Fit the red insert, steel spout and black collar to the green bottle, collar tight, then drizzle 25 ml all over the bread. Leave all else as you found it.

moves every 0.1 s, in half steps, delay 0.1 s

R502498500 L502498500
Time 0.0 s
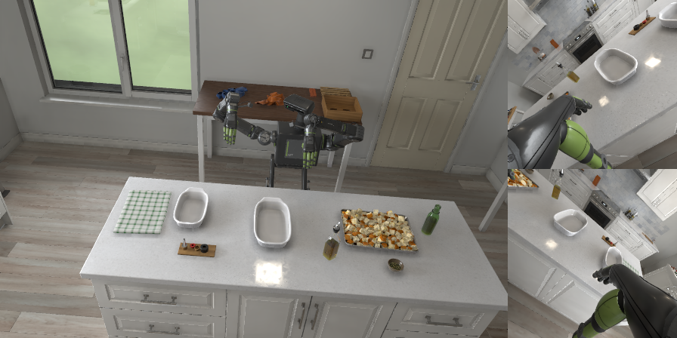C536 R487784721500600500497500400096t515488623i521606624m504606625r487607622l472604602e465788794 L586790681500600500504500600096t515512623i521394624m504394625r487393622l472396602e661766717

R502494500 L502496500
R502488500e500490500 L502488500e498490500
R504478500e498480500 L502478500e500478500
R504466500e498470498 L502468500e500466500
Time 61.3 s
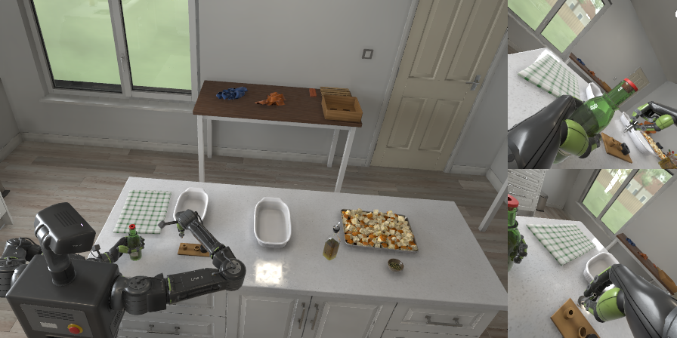C536 R437804553496599511470488595000t516538624i524554626m506553625r490542556l478542551e496771469 L395820542598508517517503401016t515467622i521430624m505440624r487435620l473419609e279804511

R417404479
R413414479
R403428478
R395446474
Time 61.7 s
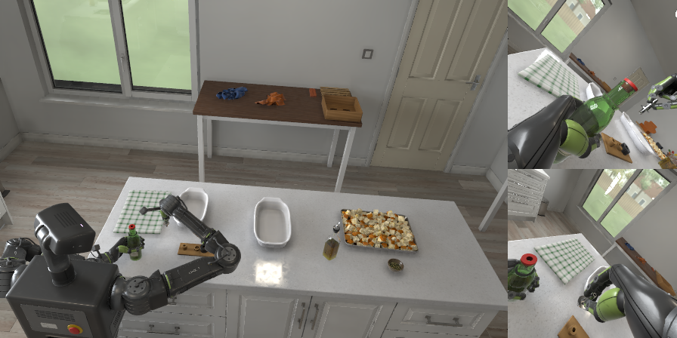C536 R420784550496599511470488595000t516538624i524554626m506553625r490542556l478542551e490763481 L395820542598508517517503401016t515467622i521430624m505440624r487435620l473419609e279804512

R397466474
R407484478
R429494483
R453496488
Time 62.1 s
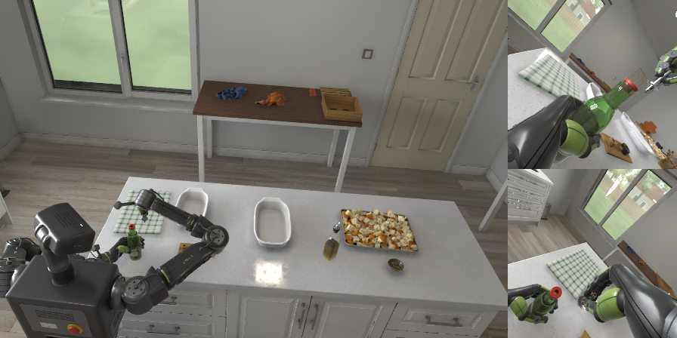C536 R399776545497599511470489595000t516538624i524554626m506553625r490542556l478542551e478756495 L395820542598508517517503401016t515467622i521430624m505440624r487435620l473419609e279804512

R478498493
hold
hold
hold
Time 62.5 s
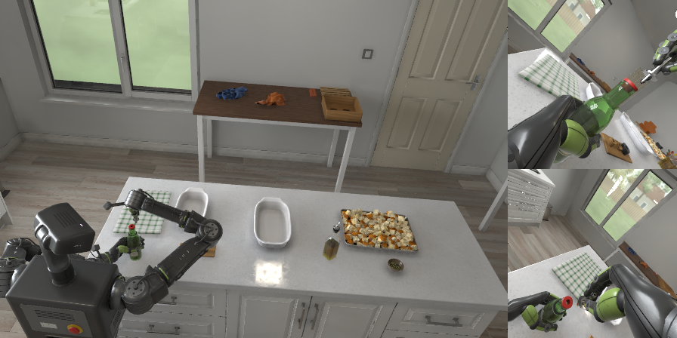C536 R393776543497599511470489595000t516538624i524554626m506553625r490542556l478542551e473755499 L395820542598508517517503401016t515467622i521430624m505440624r487435620l473419609e279804512

hold
hold
Rt500515495i497490496m499494497r500501499
hold
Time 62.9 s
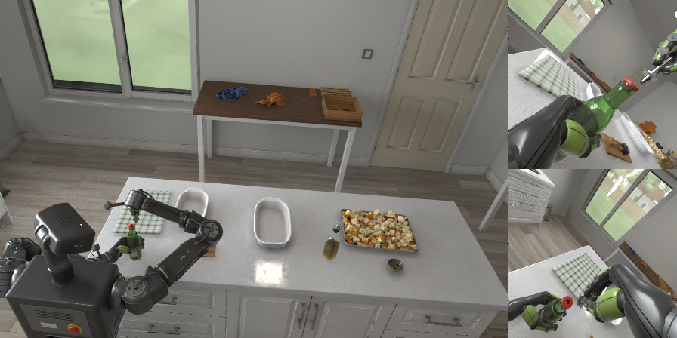C536 R393776544497599511470489595000t516538624i524554626m506553625r490542556l478542551e473755499 L395820542598508517517503401016t515467622i521430624m505440624r487435620l473419609e279804512

hold
R498498496502500500500
R496500494
R492502492504500500500
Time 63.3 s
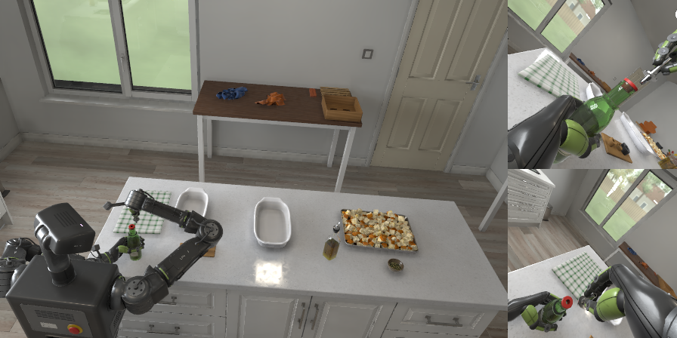C536 R393776543497599511470488595000t515538624i523554626m505553625r490543556l478542551e473755499 L395820542598508517517503401016t515467622i521430624m505440624r487435620l473419609e279804512

R490502492
R490500492504500498500
R490500492
R488500492504500500500
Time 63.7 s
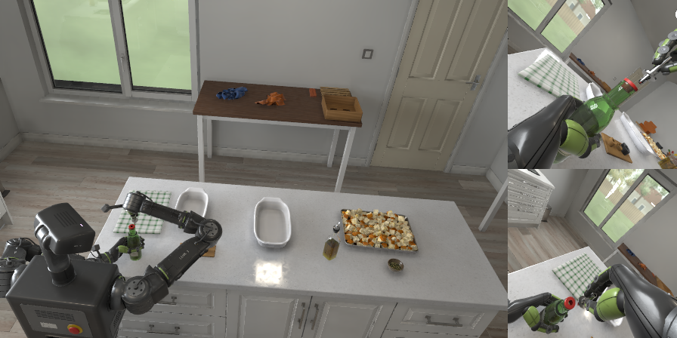C536 R391777542497599514470486594000t515538624i523554626m505553625r490543556l478542551e473755500 L395820542598508517517503401016t515467622i521430624m505440624r487435620l473419609e279804512

R490502492
R490502492504500500500e496492502
R492502492 Li500508500r501504499l500501500
R492504494
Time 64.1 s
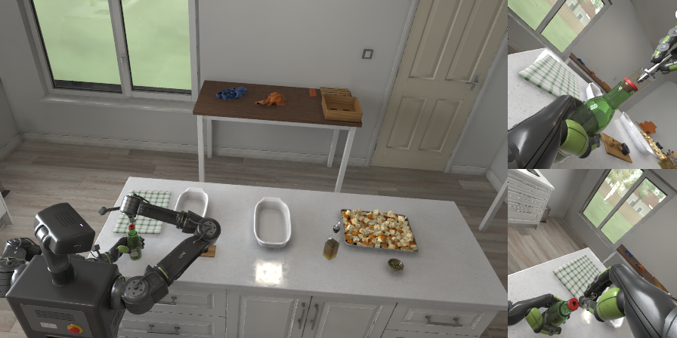C536 R389778541497599516470484594000t515538624i523554626m505553625r490543556l478542551e471754501 L395820542598508517517503401016t515467622i521430624m505440624r487435620l473419609e279804512

R494508494502500500500
R496508496 Li500510498
R498508498
R500508498
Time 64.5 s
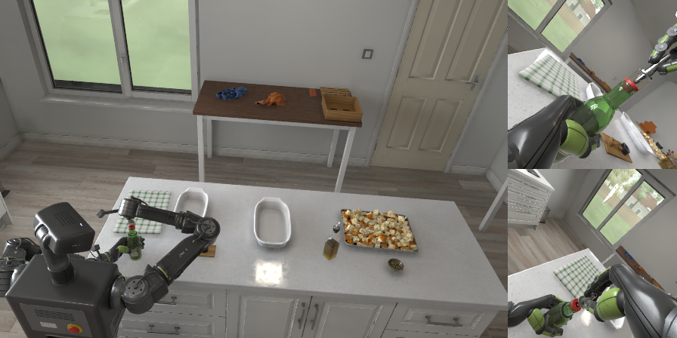C536 R388779541498598517470483594000t515538624i523554626m505553625r490543556l478542551e471754501 L395820542598508517517503401017t515467622i521429625m505440624r488435620l473419609e279804511

R500508498
R500510498
R498510498t500512496i498491496m500495497
R498508498t499509497i498492497m501496498
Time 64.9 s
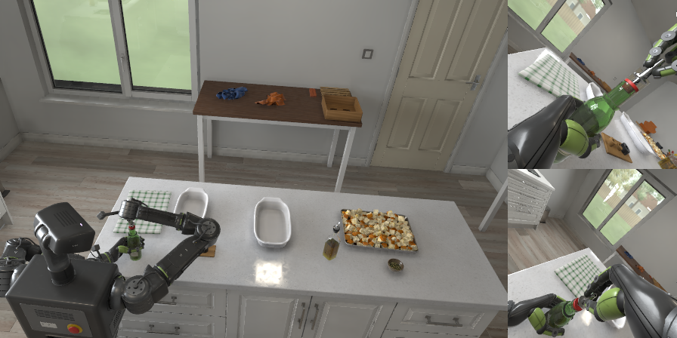C536 R388781541497598517470483594000t515538624i523554626m505553625r490543556l478542551e471756501 L395820542598508517517502401017t515467622i521430624m505440624r488435620l473419609e279804511

R500508498
R500510498
R500510498
R500506498
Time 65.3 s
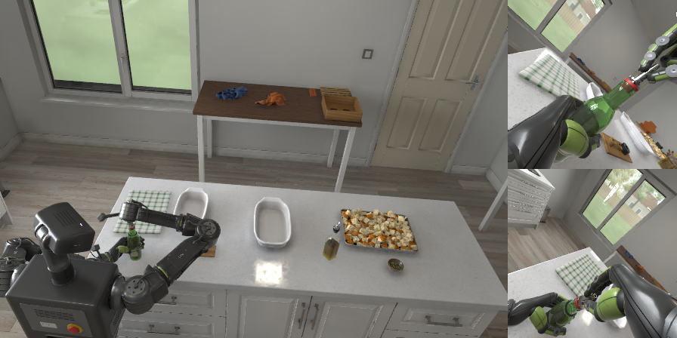C536 R388784541498598517470483594001t515537624i523554625m506553625r490543556l478542551e471757502 L395820542598508517517502401017t515467622i521430624m505440624r488435620l473419609e279804511

Rt500511497
Rt501513495i498491496m499494497
Rt501514495
Rt501515495i498490496m499493497
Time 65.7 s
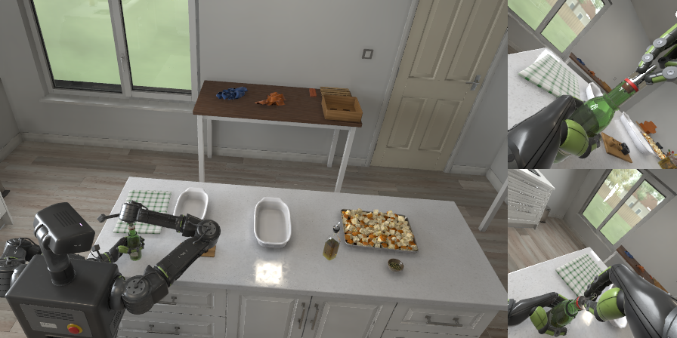C536 R388784541497598518470482594001t515538624i523554625m506554625r490543556l478542551e471757502 L395820541598508517517503401017t515467622i521430624m505440624r488435620l473419609e279804511

Rt501507498i499495498m500497498
R500500498t500499500i499500500m501500500
R500498498t500497500i500502500m501502500
Rt500496500i500504500m500504500
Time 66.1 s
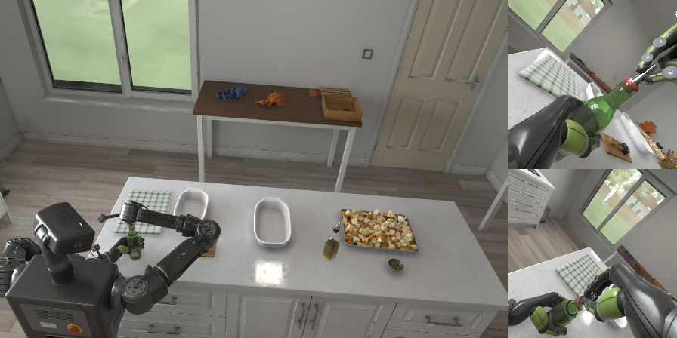C536 R388784541497598518470483594002t515538624i524554625m506554625r490543556l478542551e471757502 L395820542598508517517503401017t515467622i521430624m505440624r488435620l473419609e279804511

R500486498t500490500i500511500m500512500r500499502l500499501
R498466498t500489500i500514500m500515500r500497503l501498505
R506450500t500493500i500509500m500509500r500498506l500499504
R520450501i500503500r500499504l500499503 Lt502477492i499508499r500504499
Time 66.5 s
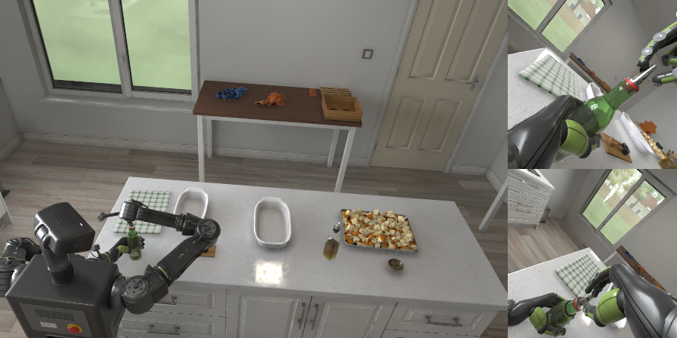C536 R388781541498598517470483594022t514528624i524565625m506565625r490541558l478540552e471756502 L395820542598508517517502401017t515467622i521430624m505440624r488435620l473419609e279804511

R546462506m500499500l501499504
R577484511i500499500r500500502l501499504
R601500514r500500502
R609506516r500500502e567526425
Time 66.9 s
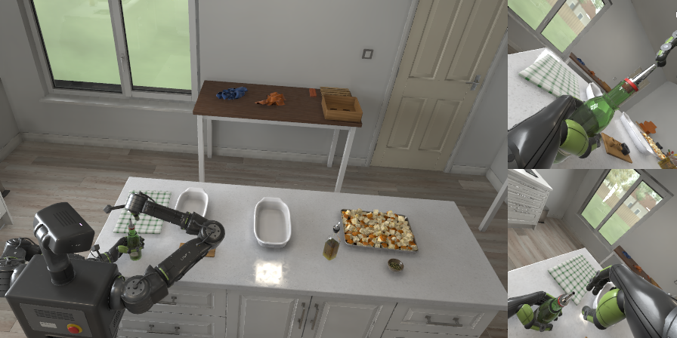C536 R397774542498598517470483594027t515526624i524568625m506568625r490540562l479539558e478755495 L395820542598508517517502401017t516467622i521430624m505440624r488435621l473419609e279804511

R607514516498502498500r500500502l500500501e561522423
R605526516496502498500r500500502
R597538516494502498500t500489500i500512500m500512500r500500502
R593550514494504498500
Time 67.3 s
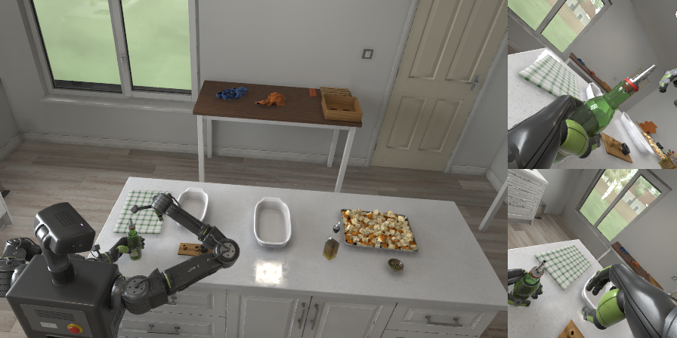C536 R421778546498599516471484594027t515526624i524567625m506568625r490540565l478539559e491760479 L395820542598508517517503401017t516467622i521430624m505440624r488435621l473419609e279804511

R587560515492504498500
R581570513490504498500
R577574513490504498500
R575574511490504498500
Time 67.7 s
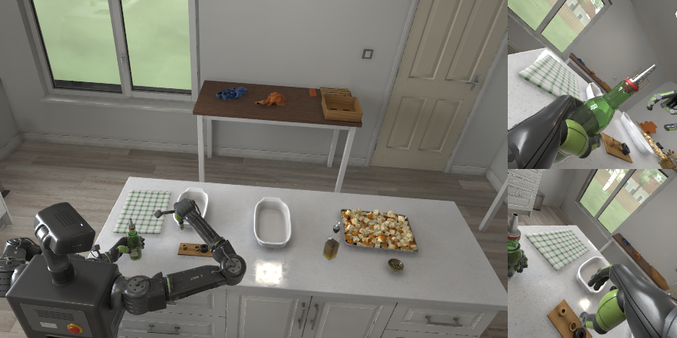C536 R440791549499600510473490596049t514515624i524579625m506579625r490540566l478539559e497766467 L395820542598508517517503401017t516467622i521430624m505440624r488435621l473419609e279804511

R573576511490504498500
R571580511492504498500
R556578510494504498500
R534572505496502498500e502510492
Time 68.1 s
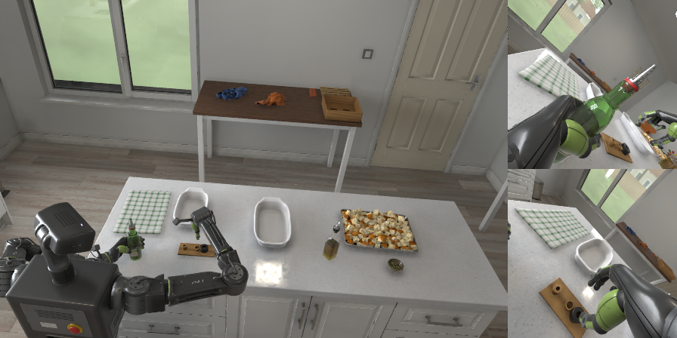C536 R456808552500600502476498597050t514515624i524579625m506580625r490540566l478539559e499770461 L395820542598508517517503401017t516467622i521430624m505440624r488435621l473419609e279804511

R516562501498502500500e500506498
R504548500
R500532498
R498514496
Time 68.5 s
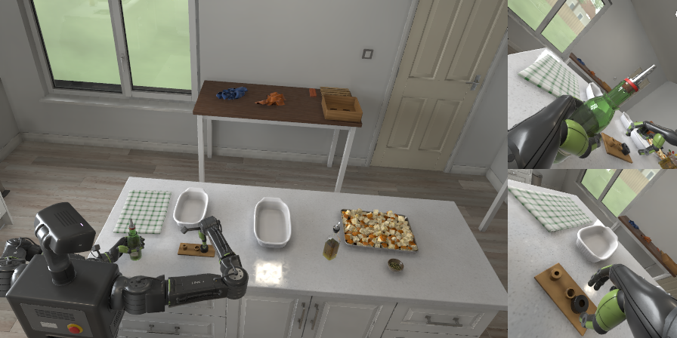C536 R462822553500600500477500597050t514515624i524579625m506580625r490540566l478539559e499772460 L395820542598508517517503401017t516467622i521430624m505440624r488435621l473419609e279804511

hold
hold
hold
hold
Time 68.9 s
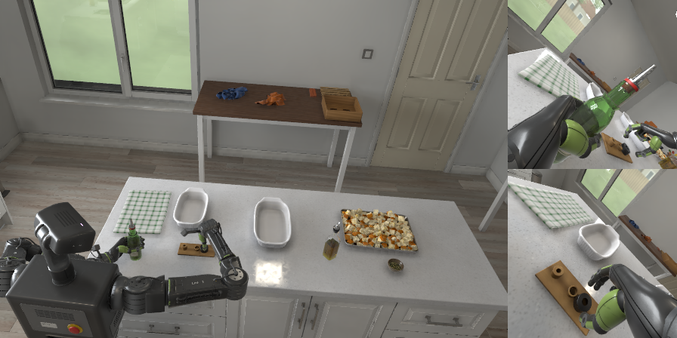C536 R462824552500600500477500597050t514515624i524579625m506580625r490540566l478539559e499773459 L395820542598508517517503401017t516467622i521430624m505440624r488435621l473419609e279804511

hold
R496496500
hold
hold
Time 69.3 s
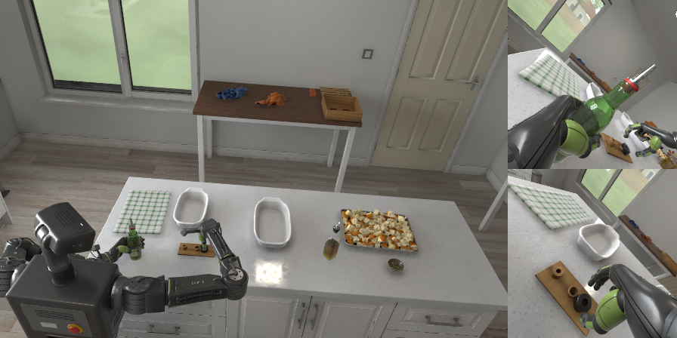C536 R461824553500600500477500597050t514515624i524579625m506580625r490540566l478539559e499773460 L395820542598508517517503401017t516467622i521430624m505440624r488435621l473419609e279804511

hold
R500508498
R502520498
R504528498
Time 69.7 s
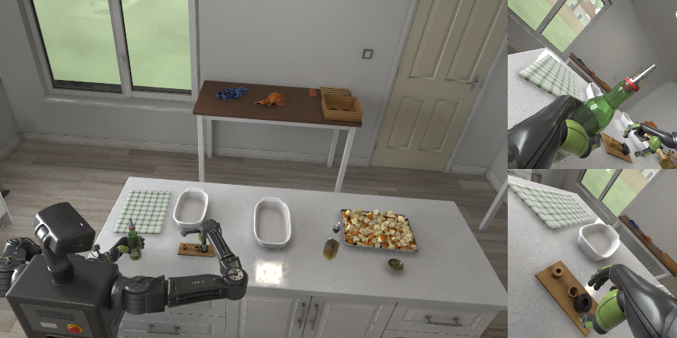C536 R462825553500600500477499597050t514515624i524579625m506580625r490540566l478539559e499773460 L395820542598508517517503401017t516467622i521430624m505440624r488435621l473419609e279804511

R502526500
R500520500
R498514498
R498506498
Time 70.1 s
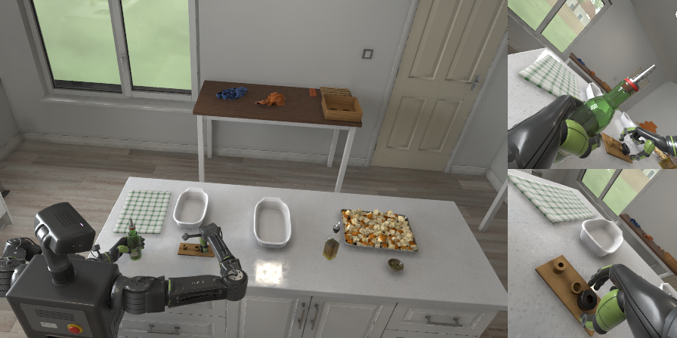C536 R463831553500600500477500597050t514515624i524579625m506580625r490540566l478539559e499775460 L395820542598508517517503401017t516467622i521430624m505440624r488435621l473419609e279804511

hold
hold
Rt501506500i500495500m500495500 Lt500477492i500509499l501501500
hold
Ri500495500m500495500
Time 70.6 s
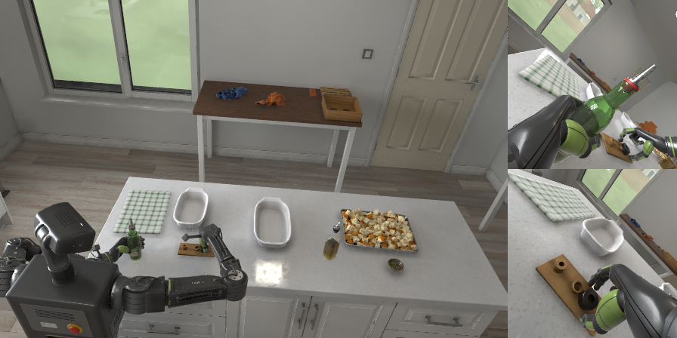C536 R462831553500600500477499597048t515516624i524578625m506578625r490540566l478539559e499775460 L395820542598508517517503401017t516467622i521429624m505440624r488435621l473419609e279804511

Rt500504500i500495500m500495500
Ri500495500m500495500
Rt500503500i500495500m500495500
Rt500503500i500494500m500495500
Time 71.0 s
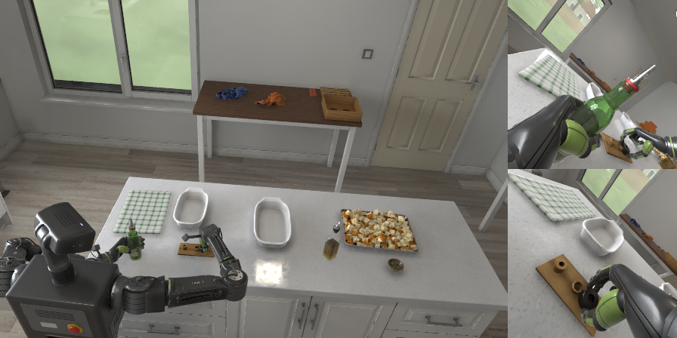C536 R463831553500600500477500597035t515522624i524571626m506571625r490540566l478539559e499775460 L395820542598508517517503401017t515467622i521429625m505440624r488435621l474419609e279804511

Rt500499500i500497500m500498500
Rt501513497i499494498m500495498r500500499l501500499
Rt502527492i498489496m500489495r500500497l501500497
Rt504536487i498484495m499485494
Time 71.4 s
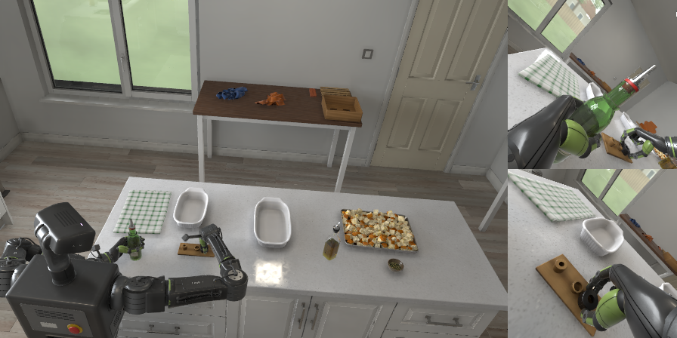C536 R462831553500600500477500597032t515522624i524568626m506568625r490540566l479539559e499775460 L395820542598508517517503401017t515467622i521429625m505440624r488435621l474419609e279804511

Rt503534488m499485494r500500497l501500497
Rt503534488i497482495m499484494r500500497l501501497
hold
Rr500500497l500500498
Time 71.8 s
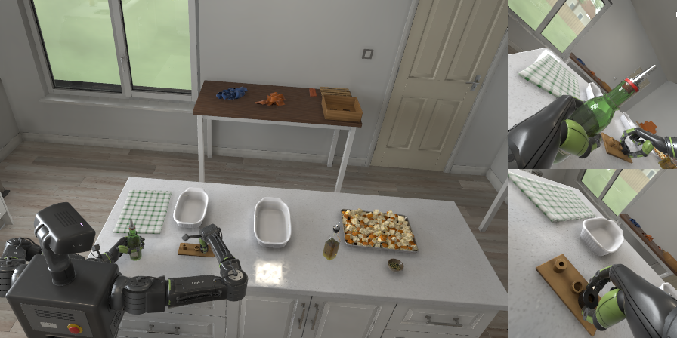C536 R463831553500600500477500597028t515525624i524568625m506568625r490540562l479539555e499775460 L395820542598508517517503401017t515467622i521429625m505440624r488435621l474419609e279804511

R498494498l500500498
R498480498r500501497
R498462498
R498446500i498482494l500501499
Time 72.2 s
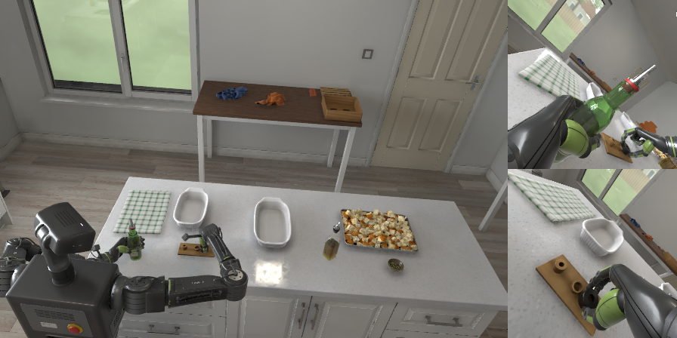C536 R463830553500600500477500597028t515524624i524568625m505568625r490540559l479540553e499774460 L395820542598508517517503401017t515467622i521429625m505440624r488435621l474419609e279804511

R494432498
R482414497r499501499l500501499
R464400495498498498500
R440398494
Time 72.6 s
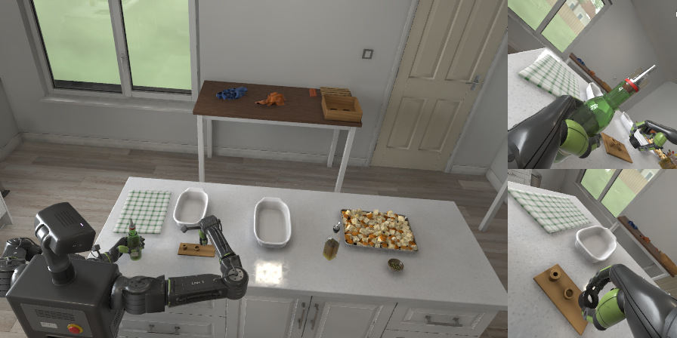C536 R461816552500600501477499597028t515524624i524568625m505568625r490541557l479541552e499772460 L395820542598508517517503401017t515467622i521429625m505440624r488435621l474419609e279804511

R422404493500496500500r500501499l500501499e488472545
R414406491
R412406490500496500500 Lt502477492i500510498l500501500
R407412488500494500500
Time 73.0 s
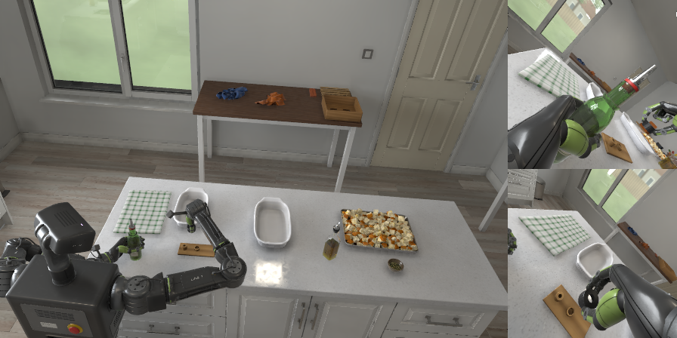C536 R447795551500600500475500597028t515524624i524568625m505568625r490542556l478542551e496766468 L395820542598508517517503401017t515467622i521429625m505440624r488435621l474419609e279804511

R404420490500490500500
R393434488500482500500
R387448487500474500500
R385466487500468500500e451478564
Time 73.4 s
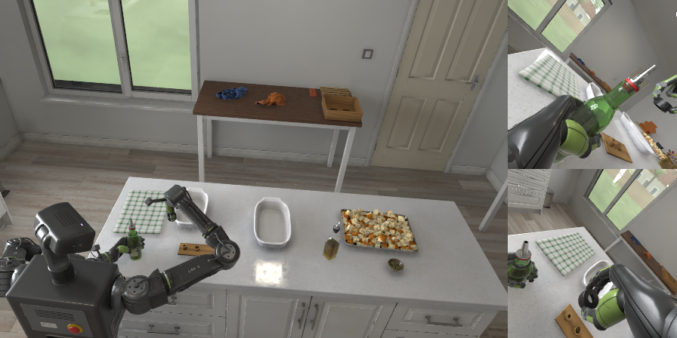C536 R426779549500600500467500594028t515524624i524568625m505568625r490542556l478542551e489760482 L395820542598508517517503401017t516467622i522430624m505440624r488435621l473419608e279804511

R391482488500466500500e452484556
R395492488498464502500e450486552
R407496488500468500500
R429496489500476500500
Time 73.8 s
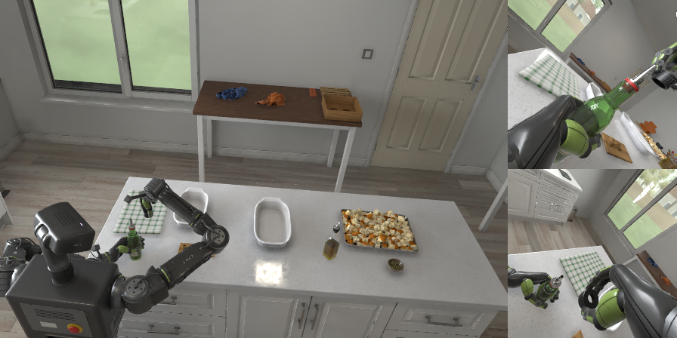C536 R403774547500600500445500583028t515524624i524568625m505568625r490542556l478542551e478756495 L395820542598508517517502401017t516467623i522430624m505440624r488435621l473419608e279804511

R454498492500484502500
R478498495500490502500
R494498496t502534487r500501500
hold
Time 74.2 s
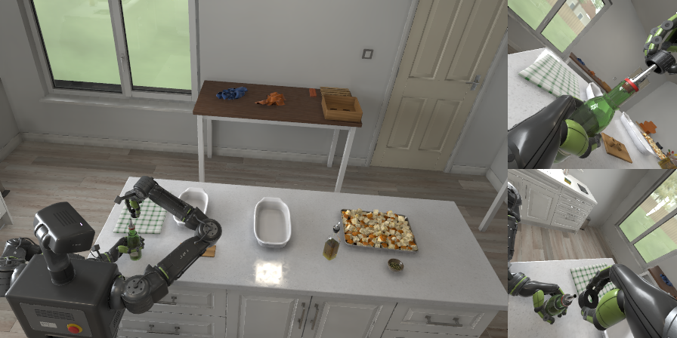C536 R392774546500600500434500575028t515524624i524568625m505568625r490542556l478542551e472755500 L395820542598508517517502401017t516467623i522430624m505440624r488435621l473419608e279804511

R500498498
hold
hold
hold
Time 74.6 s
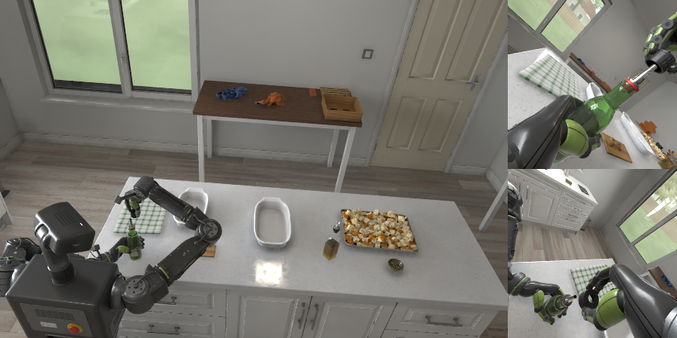C536 R392774546500600500434500575028t514525624i524567625m505568625r490543556l478542551e472755501 L395820542598508517517503401017t516467623i522430624m505440624r488435621l473419608e279804511

R500500498
hold
hold
hold
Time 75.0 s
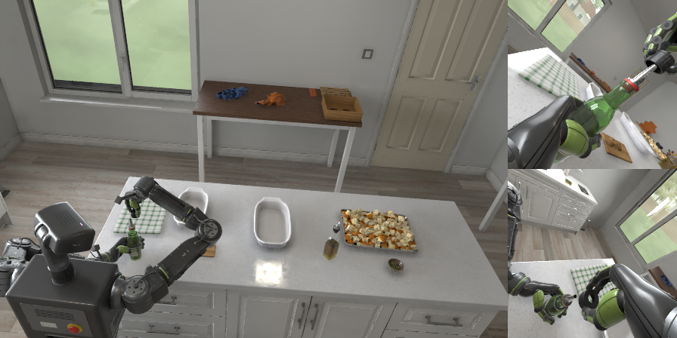C536 R392774546500600500434500575028t514525624i524567625m505568625r490543556l478542551e472755500 L395820542598508517517503401017t516467623i522430624m505440624r488435621l473419608e279804511

R489496484
R479498471
R479510473502500502500
R485524483
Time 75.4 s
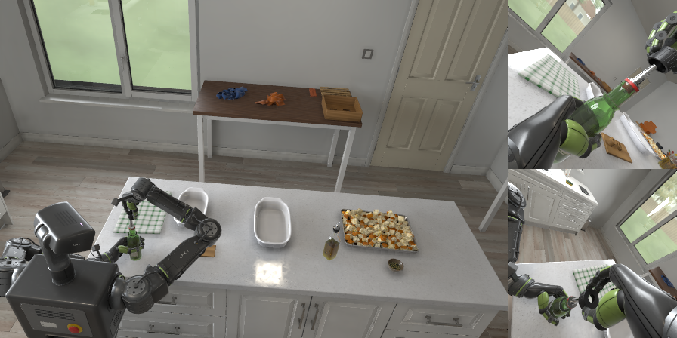C536 R389775542500600500434500575028t514525624i524567625m505568625r490543556l478542551e472755501 L395820542598508517517503401017t516467623i522430624m505440624r488435621l473419608e279804511

R494534490
R498540496
R500538498
R498530498
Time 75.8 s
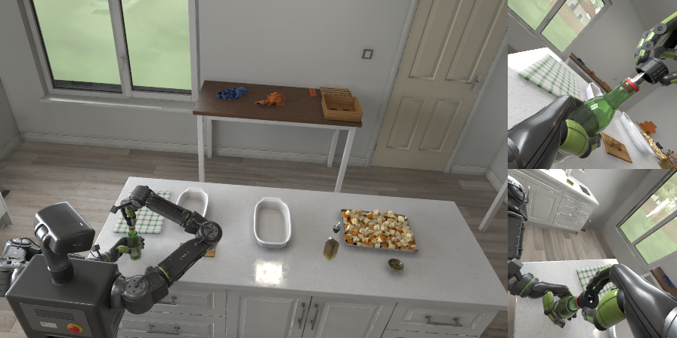C536 R388782541499600501434499575028t514525624i524567625m505568625r490543556l478542551e473759501 L395820542598508517517503401017t516467623i522430624m505440624r488435621l473419608e279804511

R498516498
hold
hold
hold
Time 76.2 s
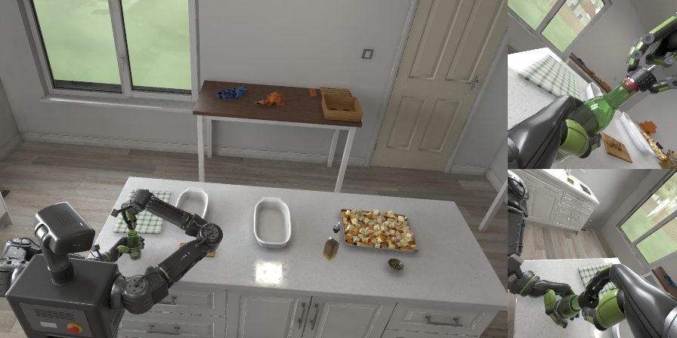C536 R388786541499600501434499575028t514525624i524567625m505568625r490543556l478542551e473761500 L395820542598508517517503401017t516467623i522430624m505440624r488435621l473419608e279804511

R500500498
R500504498
R500506496
R500506496t505534487i497482494
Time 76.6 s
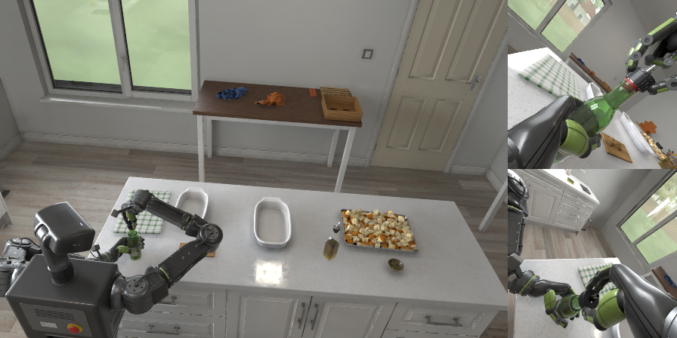C536 R388787541499600501434499575028t514525624i524567625m505568625r490543556l478542551e473761500 L395820542598508517517503401017t516467623i522430624m505440624r488435621l473419608e279804511

R498506498
R498508498
R500508498
R500506498
